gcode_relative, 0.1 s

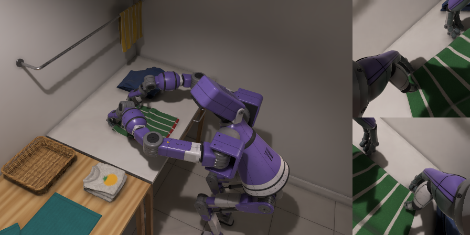R 733 -100 840, -3 1 -100, 99 14 -3, 41, tips 15 19 124, 21 75 126, 4 75 125, -13 75 122. L 733 91 841, -4 0 -100, -99 14 4, 41, tips 14 -19 124, 21 -75 126, 4 -75 126, -13 -75 122. Base. Camera -20 1036 2032, 27 -67 -69, -90 -42 5

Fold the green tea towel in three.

T1 G91 G1 X0.3 Y0.4 Z-1.2
T2 G91 G1 X0.0 Y0.0 Z-1.3 A0.0 B0.0 C0.0 S41.2
